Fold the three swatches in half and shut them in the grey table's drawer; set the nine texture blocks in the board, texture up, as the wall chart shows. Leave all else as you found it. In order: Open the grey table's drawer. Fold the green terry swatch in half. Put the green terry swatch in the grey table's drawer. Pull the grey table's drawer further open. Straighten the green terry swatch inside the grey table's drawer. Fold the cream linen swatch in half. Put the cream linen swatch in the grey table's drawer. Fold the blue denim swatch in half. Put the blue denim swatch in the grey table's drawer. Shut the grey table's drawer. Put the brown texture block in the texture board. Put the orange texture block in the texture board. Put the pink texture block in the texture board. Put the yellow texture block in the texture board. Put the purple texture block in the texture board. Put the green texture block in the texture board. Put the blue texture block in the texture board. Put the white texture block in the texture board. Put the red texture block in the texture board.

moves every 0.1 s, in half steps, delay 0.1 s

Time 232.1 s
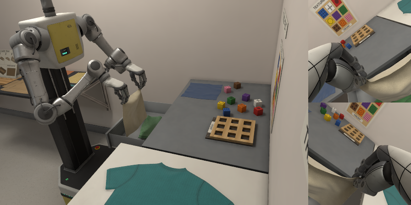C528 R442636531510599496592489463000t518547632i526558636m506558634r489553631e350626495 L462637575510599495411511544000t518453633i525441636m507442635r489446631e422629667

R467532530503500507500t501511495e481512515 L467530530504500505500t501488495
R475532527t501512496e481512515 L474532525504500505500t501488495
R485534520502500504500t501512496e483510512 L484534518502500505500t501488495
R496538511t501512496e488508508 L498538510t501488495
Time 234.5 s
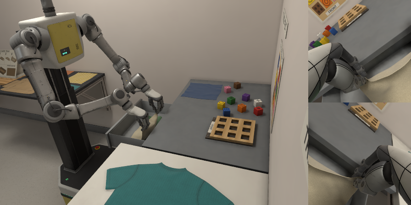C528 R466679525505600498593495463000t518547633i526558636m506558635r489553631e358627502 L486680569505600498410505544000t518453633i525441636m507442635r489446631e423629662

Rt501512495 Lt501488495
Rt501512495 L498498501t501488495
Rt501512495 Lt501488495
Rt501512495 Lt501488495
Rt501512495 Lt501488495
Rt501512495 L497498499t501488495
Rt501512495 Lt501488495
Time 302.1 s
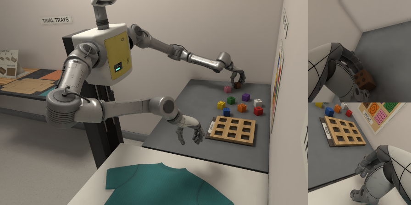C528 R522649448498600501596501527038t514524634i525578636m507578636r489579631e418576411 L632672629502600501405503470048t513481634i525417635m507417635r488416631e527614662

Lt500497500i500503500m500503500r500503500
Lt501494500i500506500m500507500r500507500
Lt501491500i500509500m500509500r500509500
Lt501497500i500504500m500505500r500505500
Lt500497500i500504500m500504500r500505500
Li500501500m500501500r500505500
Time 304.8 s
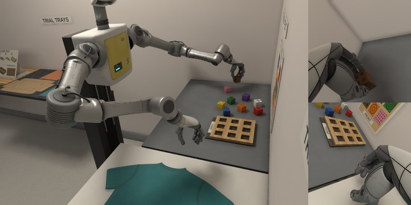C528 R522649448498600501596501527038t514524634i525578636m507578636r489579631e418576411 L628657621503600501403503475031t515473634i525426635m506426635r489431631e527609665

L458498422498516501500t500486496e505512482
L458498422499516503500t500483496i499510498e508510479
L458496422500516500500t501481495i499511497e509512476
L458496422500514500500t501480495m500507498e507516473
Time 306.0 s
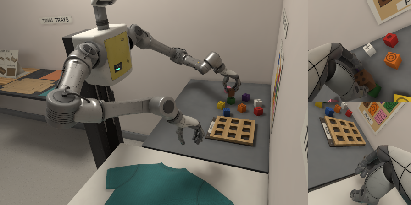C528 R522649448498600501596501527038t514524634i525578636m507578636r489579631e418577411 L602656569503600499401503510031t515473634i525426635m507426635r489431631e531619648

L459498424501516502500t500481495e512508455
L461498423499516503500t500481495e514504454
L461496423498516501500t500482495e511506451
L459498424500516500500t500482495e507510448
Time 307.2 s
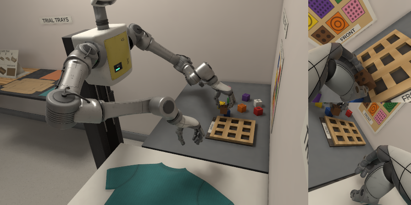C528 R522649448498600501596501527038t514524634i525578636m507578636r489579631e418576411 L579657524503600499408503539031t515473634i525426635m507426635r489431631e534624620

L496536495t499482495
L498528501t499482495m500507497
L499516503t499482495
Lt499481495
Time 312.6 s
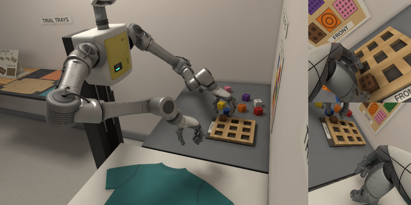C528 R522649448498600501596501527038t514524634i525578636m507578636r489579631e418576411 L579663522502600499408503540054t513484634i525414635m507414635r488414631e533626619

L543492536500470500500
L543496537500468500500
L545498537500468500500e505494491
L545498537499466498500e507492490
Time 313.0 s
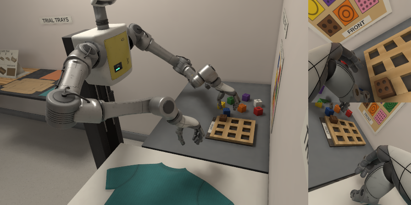C528 R522649448498600501596501527038t514524634i525578636m507578636r489579631e418576411 L587660529502600499402502521054t513484634i525414635m507414635r488414631e533625618

L545498537501466497500
L543498537502468499500
L543498537500468500500
L545498537500468500500
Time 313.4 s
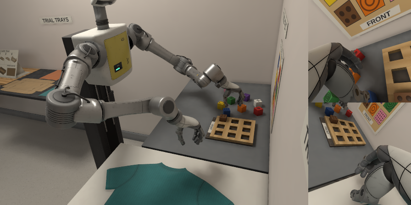C528 R522649448498600501596501527038t514524634i525578636m507578636r489579631e417576411 L597660536503600500400503497054t513484634i525414635m507414635r488414631e534624617

L545498537502468499500
L545498537501468497500
L543498537501468497500
L541502536500470500500
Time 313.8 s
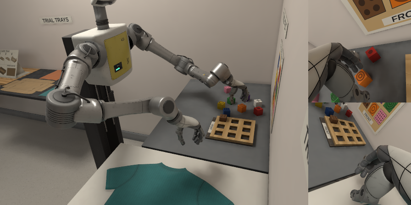C528 R522649448498600501596501527038t514524634i525578636m507578636r489579631e417576411 L606660544503600501404503473054t513484634i525414635m507414635r488414631e535623613

L529518526500476500500
L518534516499486498500e501500484
L509544509501494497500e498504490
L502544505
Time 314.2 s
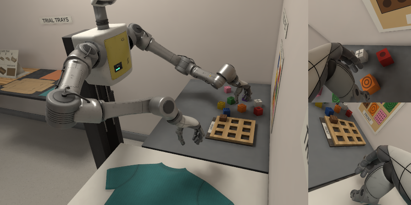C528 R522649448498600501596501527038t514524634i525578636m507578636r489579631e417576411 L613664549502600501410502457054t513484634i525414635m507414635r488414631e536622610

L497536503500500500500
L496524502
L498512501
hold
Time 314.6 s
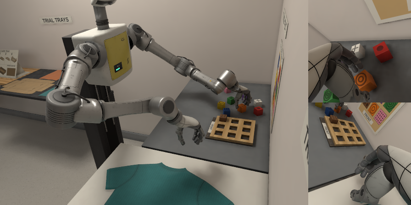C528 R522649448498600501596501527038t514524634i525578636m507578636r489579631e417576411 L613672549502600502410503456054t513484634i525414635m507414635r488414631e534624609

hold
hold
L498498505t501496500i500503500m499504500r500503500
L499498507t501493500i500507500m499507500r500507500
Lt502491500i500510500m500510500r500510500
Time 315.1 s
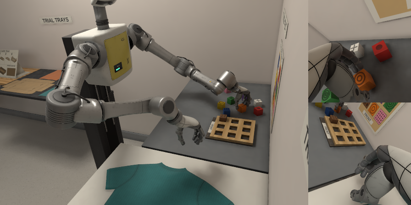C528 R522649448498600501596501527038t514524634i525578636m507578636r489579631e417576411 L613672550503600502410503457050t513482634i525416635m506416635r489416631e534624609

Lt502490500i500510500r500510500
Lt500496500i499502500m500501500r500505500
Lt501489498i499504499m500502499r500503500
Lt501481495i499509497m500505498
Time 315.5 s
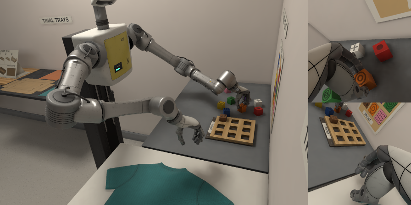C528 R522649448498600501596501527038t514524634i525578636m507578636r489579631e417576411 L613672550503600502410503457034t515474634i525424635m507423635r489426631e534624609

Lt501481495i499511497m500506498
L499496503t501481495i499514497m500508498r500501500
L499484503t501481495r500502500
L499468503t501481494r500502500
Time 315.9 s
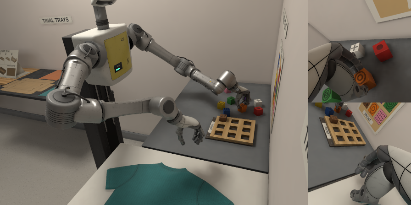C528 R522649448498600501596501527038t514524634i525578636m507578636r489579631e417576411 L613672550502600502410503457031t515472634i525425635m507424635r489428631e534624609

L499452503t501480494
L496442502t501480494
L490440493500506500500t501480495
L482446484500512500500t501480495e512484503
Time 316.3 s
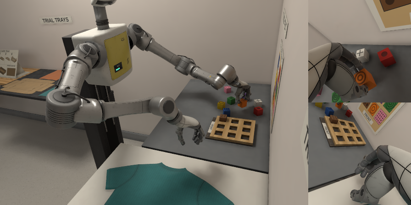C528 R522649448498600501596501527038t514524634i525578636m507578636r489579631e417576411 L613662550503600501410503457031t515472634i525425635m507424635r489429631e536622610

L466466469500520500500t501480494e506492504
L452486458500526500500t501480494
L448498453500530500500t501480494
L447498451500530500500t501480494
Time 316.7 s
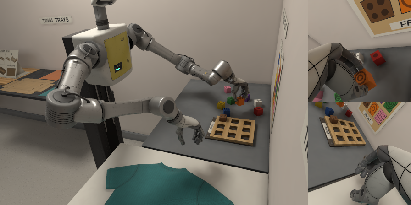C528 R522649448498600501596501527038t514524634i525578636m507578636r489579631e417576411 L606656542503600501404504471031t515472634i525425635m507424635r489429631e537621612

L447498451501530502500t501480494
L447498451499530503500t501480494
L448498453498530501500t501480494e498502496
L448496453500530500500t501480494
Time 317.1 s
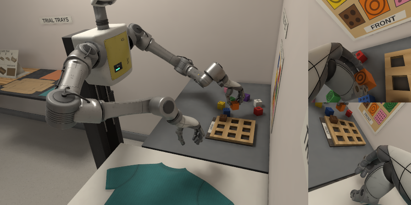C528 R522649448498600501596501527038t514524634i525578636m507578636r489579631e417576411 L595656531503600501400503493031t515472634i525425635m507424635r489429631e535624611

L448496453500532500500t501480494
L447498451498532501500t501480494
L448498453498530501500t501480494
L450496452498530501500t500480494
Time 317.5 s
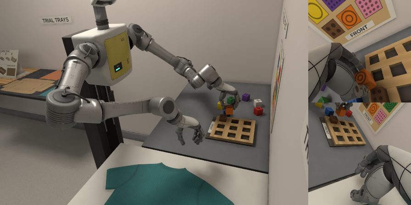C528 R522649448498600501596501527038t514524634i525578636m507578636r489579631e417576411 L584656521503600500401503516031t515472634i525425635m507424635r489429631e534624610

L449496451500530500500t500480494e502496486
L450498452500530500500t500480494e504494485
L459510464500524500500t500480494
L471522476498516501500t500480494
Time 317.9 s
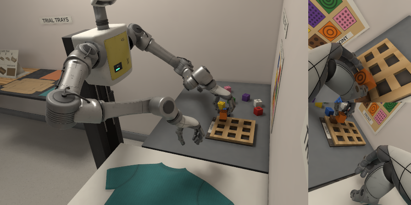C528 R522649448498600501596501527038t514524634i525578636m507578636r489579631e418577411 L574656510504600500407504537031t515472634i525425635m507424635r489429631e534624607

L484532490498508501500t500480494
L495536498498504501500t500480494
L499532503t500480494
L499524503t500480494
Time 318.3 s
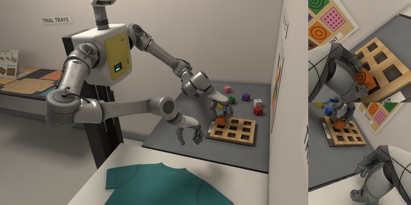C528 R522649448498600501596501527038t514524634i525578636m507578636r489579631e418576411 L571663508503600499409503542031t515472634i525425635m507424635r489429631e532627606

L499512503t500480494
L499502503500500500500t500480494
Lt500480494
Lt500480494
Lt500480494
L499498503500498500500t500480494
L499500503t500480494
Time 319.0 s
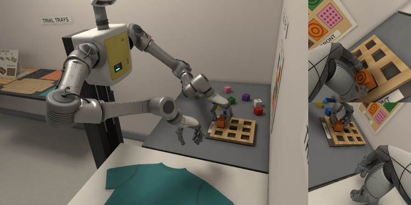C528 R522649448498600501596501527038t514524634i525578636m507578636r489579631e418576411 L571666508503600499409503542031t515472634i525425635m507424635r489429631e531628606

L499500503500498500500t500480494
L499500503t500480494
L499502503t500480494
L499504503t500480494
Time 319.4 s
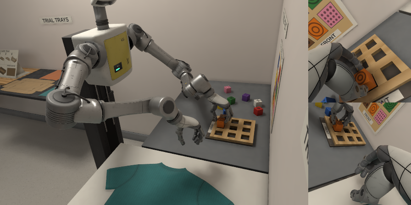C528 R522649448498600501596501527038t514524634i525578636m507578636r489579631e418576411 L571666508503600499409503541031t515472634i525425635m507424635r489429631e531628606

L499506503t500480494i499512497
L499508503t500480494
L499508503t500480494
L499508503t500480494
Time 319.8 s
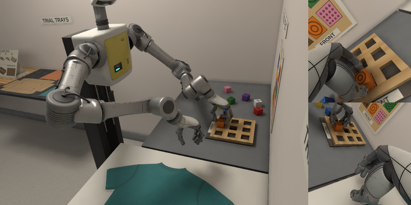C528 R522649448498600501596501527038t514524634i525578636m507578636r489579631e418576411 L571668508503600499409503541031t515472634i526425635m507424635r489429631e530629606

L499508503t500480494
L499508503t500480494
L498504501t500480494
L498502501t500480494
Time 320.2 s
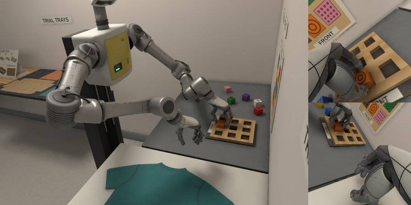C528 R522649448498600501596501527038t514524634i525578636m507578636r489579631e418576411 L572670508503600499409503541031t515472634i526425635m507424635r489429631e529629606

Lt500480494
L499500503t500480494
Lt500480494
Lt500480494
Lt500485496i499509498m499506499
L499500503t500495499i500503500m500502500
Lt500501500i500499500m500499500
Lr500499500
Li500499500m500499500r500498500
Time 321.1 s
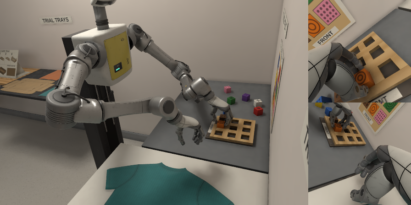C528 R522649448498600501596501527038t514524634i525578636m507578636r489579631e418577411 L571670508503600499409503541034t515473634i526424635m507423636r489429631e529630606

Lt500501500i500499500m500499500r500498500
Lt500503500i500497500m500497500r500496500
Lt499508500i500494500m500494500r500491500
Lt498510500i499492500m500492500r500487500
Lt499507500m500495500
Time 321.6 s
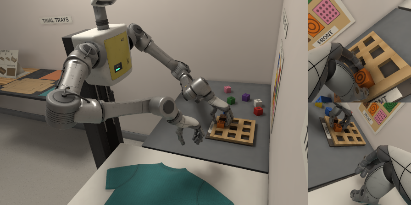C528 R522649448498600501596501527038t514524634i525578636m507578636r489579631e418577411 L571671508503600499409503541048t513481634i526417635m507417636r489419631e529630606

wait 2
Lm499500500
hold
L499496503
L499484503
L499468503e513486499
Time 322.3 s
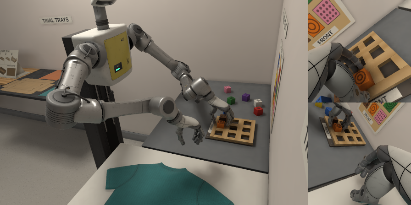C528 R522649448498600501596501527038t514524634i525578636m507578636r489579631e418576411 L571671508503600499409503541054t513484634i525414635m506414636r488414631e529630606

L501454506e518480501
L505450515500498500500e518482505
L514460540500494500500e513488523
L520480563500490500500e506496543
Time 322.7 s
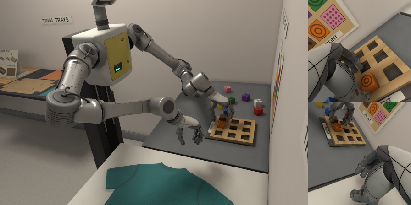C528 R522649448498600501596501527038t514524634i525578636m507578636r489579631e418577411 L572661510503600499408503540054t513484634i525414635m506414636r489414631e533626609

L527492580500486500500e501500556
L530496585500486500500e499500560
L531500587500486500500e497498561
L530500585500486500500e497496561
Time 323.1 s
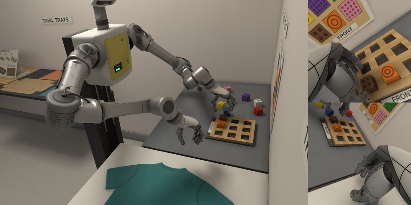C528 R522649448498600501596501527038t514524634i525578636m507578636r489579631e418576411 L577660524503600499405503532054t513484634i525414635m506414636r489414631e532627618

L530500585500486500500
L530498585500486500500
L530498585500486500500
L528500586501486502500
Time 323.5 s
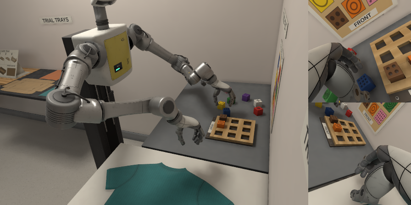C528 R522649448498600501596501527038t514524634i525578636m507578636r489579631e417576411 L584660541503600499403503522054t513484634i525414635m506414636r489414631e531626632

L531500587500486500500e493486556
L530498585500486500500
L530498585502488499500
L530498585502486499500
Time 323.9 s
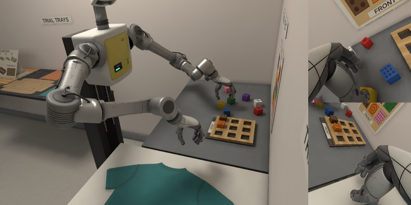C528 R522649448498600501596501527038t514524634i525578636m507578636r489579631e418576411 L590660559503600499401503513054t513484634i525414635m506414636r489414631e528624644

L530500585500486500500
L529500583500486500500e489480549
L530498585500486500500
L528498586500486500500
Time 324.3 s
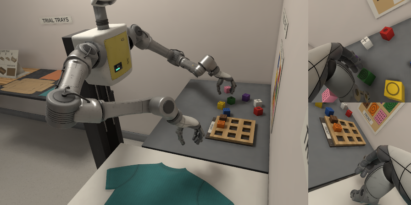C528 R522649448498600501596501527038t514524634i525578636m507578636r489579631e418576411 L597660577503600500400503503054t513484634i525414635m506414636r489414631e525621655

L528498586500486500500
L530498585500486500500
L529498583500486500500
L530500585502486499500e491478533
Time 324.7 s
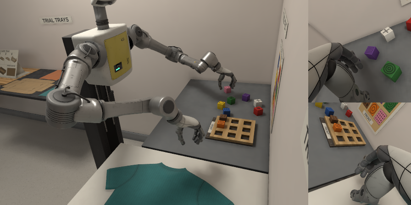C528 R522649448498600501596501527038t514524634i525578636m507578636r489579631e418576411 L603660595502600499400502493054t513484634i525414635m506414636r489414631e522617664

L529500583502486499500
L527502580500488500500
L518518560500490500500
L509534535
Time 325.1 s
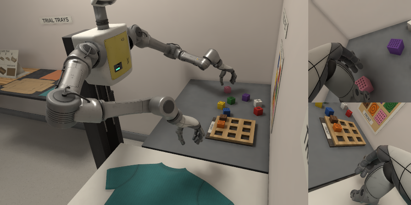C528 R522649448498600501596501527038t514524634i525578636m507578636r489579631e418576411 L609661612502600500401502483054t513484634i525414635m506414636r489414631e519613671

L505546515
L502544504
L497536499
L497524499
